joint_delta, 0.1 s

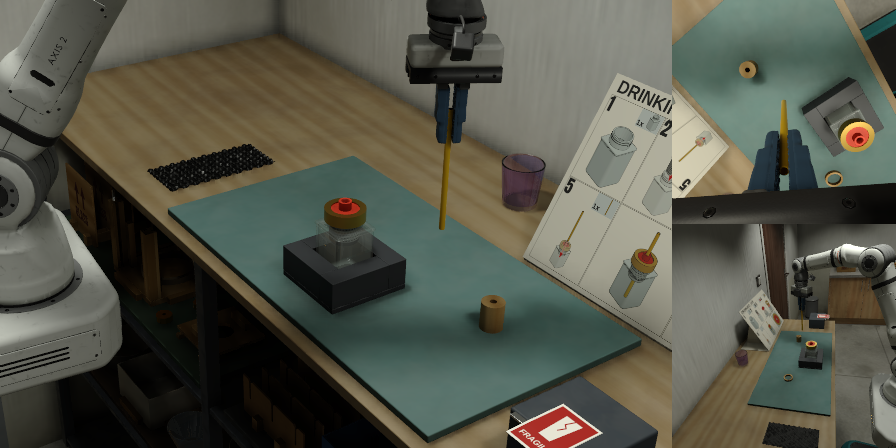R joints 31 24 79 0 77 84, 547 -288 277, 0 0 -100, -91 42 0, 7. Torso joints 529. Camera -199 -1334 853, 43 76 -49, 88 -48 2

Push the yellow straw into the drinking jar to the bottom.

R471429586498488440494
